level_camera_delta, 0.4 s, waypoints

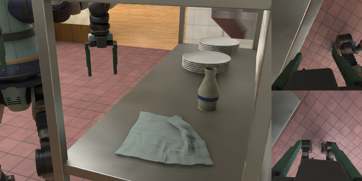R -413 253 786, 0 100 0, -98 0 -20, 80. L -120 353 1024, 1 100 0, -98 1 -21, 80. Camera 432, 0 38 92, 100 0 0

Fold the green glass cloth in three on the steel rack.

R500506500 L500506500
